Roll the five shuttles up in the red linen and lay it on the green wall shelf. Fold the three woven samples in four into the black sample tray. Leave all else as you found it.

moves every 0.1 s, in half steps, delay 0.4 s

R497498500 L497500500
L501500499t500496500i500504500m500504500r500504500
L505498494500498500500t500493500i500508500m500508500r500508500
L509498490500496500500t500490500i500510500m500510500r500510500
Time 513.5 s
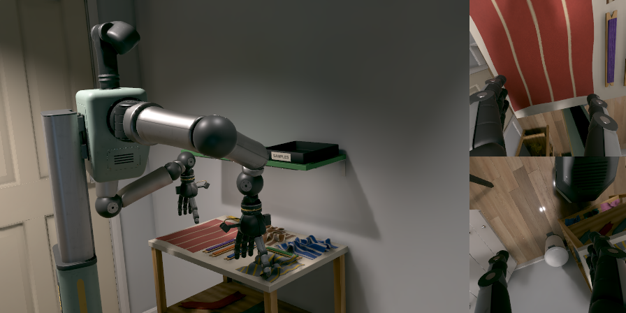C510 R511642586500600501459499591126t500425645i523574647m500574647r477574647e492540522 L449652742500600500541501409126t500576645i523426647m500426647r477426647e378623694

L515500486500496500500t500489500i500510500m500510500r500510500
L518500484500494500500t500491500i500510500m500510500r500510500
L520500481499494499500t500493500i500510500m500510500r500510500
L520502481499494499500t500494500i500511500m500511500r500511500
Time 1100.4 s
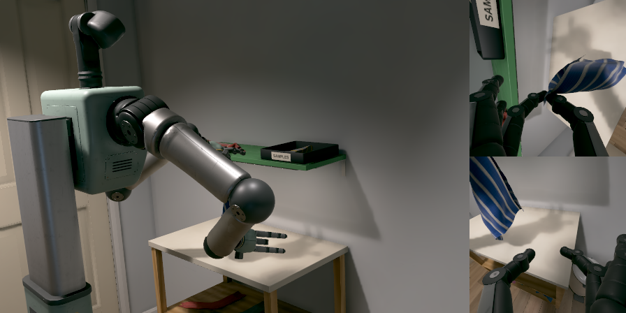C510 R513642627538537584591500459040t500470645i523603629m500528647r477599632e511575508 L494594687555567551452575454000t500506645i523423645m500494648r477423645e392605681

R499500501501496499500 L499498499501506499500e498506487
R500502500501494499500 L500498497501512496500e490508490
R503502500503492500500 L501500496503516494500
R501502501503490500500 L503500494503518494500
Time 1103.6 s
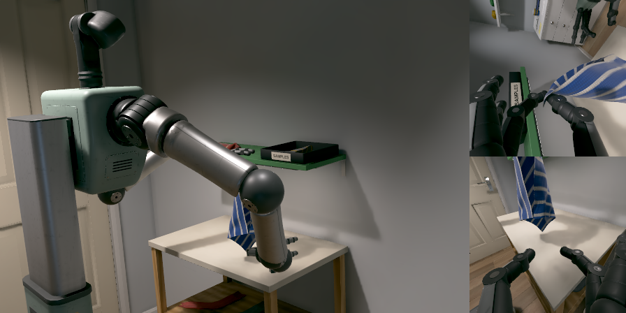C510 R521651630486524596599501514040t500470645i523603629m500528647r477599632e516572514 L506595677586537464465593513000t500506645i523423645m500494648r477423645e385606684

R503502503501492499500 L504498496498518496500
R501502501503494500500 L503498494498514496500
R500500500503496500500 L501498496500510497500e508486515
hold
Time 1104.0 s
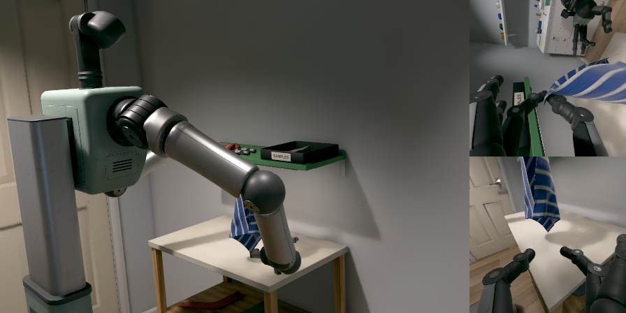C510 R522652630477522595597500523040t500470645i523603629m500528647r477599632e517573517 L508595676580532449472595517000t500506645i523423645m500494648r477423645e388600691

hold
hold
hold
hold
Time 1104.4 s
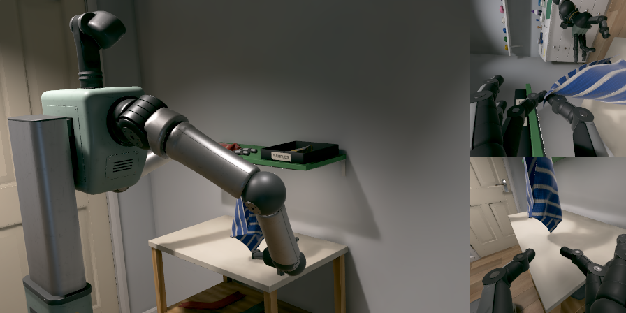C510 R523652630474520594597500526040t500470645i523603629m500528647r477599632e518574518 L509595675576531443475595518000t500506645i523423645m500494648r477423645e390598693

hold
hold
hold
hold
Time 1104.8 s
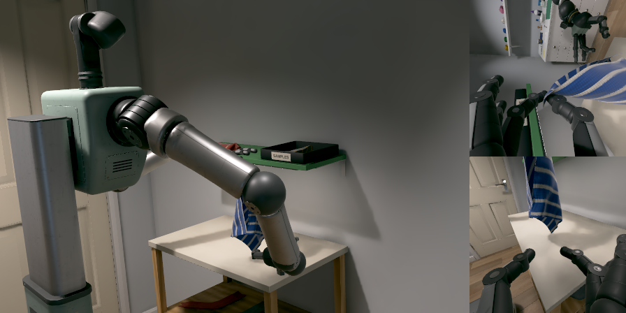C510 R523652630474520595597500526040t500470645i523603629m500528647r477599632e518574518 L509595675577531443475595518000t500506645i523423645m500494648r477423645e390598693

hold
hold
hold
hold
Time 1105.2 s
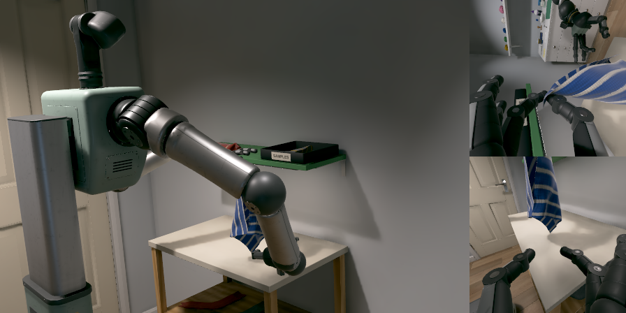C510 R523652630474520595597500526040t500470645i523603629m500528647r477599632e518574518 L509595675577531444475595518000t500506645i523423645m500494648r477423645e390598693

hold
hold
R496496502501498501500t500502500m500498500r500503497 L496494499
R496494504504496501500t500505499i500498501m500492498r500503498 L496492499
R495492506509494503500t500501500i500500501m500499500r500503497 L496490499
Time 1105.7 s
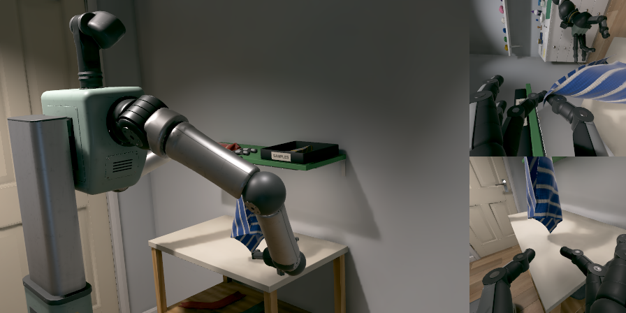C510 R523652630474520595597500526040t500470645i523603629m500528647r477599632e518574518 L509595675577531444475595518000t500506645i523423645m500494648r477423645e390598693

R495490506510494504500t500503499m500496499 L496488499
R493488507510494507500t500500501m500502501r500502498 L493484499e499490510
R493488510512494505500 L493482499e495488514
R493488510513492507500 L494482497e495488514
